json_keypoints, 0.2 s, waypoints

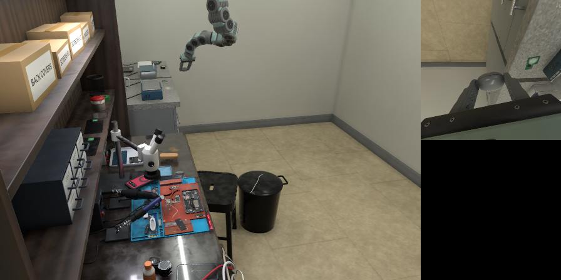R 426 -368 211, 37 -43 -83, 76 65 0, 57. Base. Camera -279 2117 856, 18 -88 -44, -98 -20 0
{"arm": {"points": [382.5, -316.6, 310.5, 397.3, -393.1, 211.4, 455.6, -343.2, 211.4]}, "base": [0.0, 0.0, 0.000]}

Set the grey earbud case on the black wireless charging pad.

{"arm": {"points": [382.5, -316.8, 310.4, 398.5, -392.2, 211.2, 454.6, -343.9, 211.2]}, "base": [27.2, -60.0, 0.001]}
